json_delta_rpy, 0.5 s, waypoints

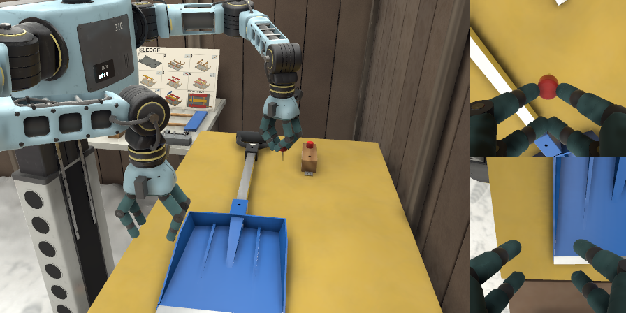R 358 -285 982, 0 0 -100, 99 17 0, 50, tips 19 -33 130, 19 33 131, -19 33 131, -19 -33 131. L 505 108 987, 0 1 -100, 92 -38 0, 15, tips 19 15 130, 19 -15 130, -19 -6 127, -19 6 127. Base. Camera 659 -786 1409, -26 85 -45, 96 29 0

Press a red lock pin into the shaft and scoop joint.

{"right": {"position": {"x": 0.4, "y": -0.2, "z": -0.2}, "rotation": {"roll": 0.0, "pitch": -0.1, "yaw": 0.0}, "thumb": {"thumb_x": 0.0, "thumb_y": -0.1, "thumb_z": 0.0}, "index": {"index_x": 0.0, "index_y": 0.2, "index_z": 0.0}, "middle": {"middle_x": 0.0, "middle_y": 0.2, "middle_z": 0.0}, "ring": {"ring_x": 0.0, "ring_y": -0.3, "ring_z": 0.0}}, "left": {"position": {"x": -77.0, "y": -150.6, "z": -7.5}, "rotation": {"roll": -0.4, "pitch": 0.0, "yaw": -35.8}, "grip": 0.00, "thumb": {"thumb_x": 0.0, "thumb_y": -13.9, "thumb_z": -5.8}, "index": {"index_x": 0.0, "index_y": 22.6, "index_z": -10.8}, "middle": {"middle_x": 0.0, "middle_y": 10.9, "middle_z": -5.5}, "ring": {"ring_x": 0.0, "ring_y": -11.0, "ring_z": -6.3}}, "base": {"forward": -0.1, "left": 0.1, "turn_left": 0.0}}
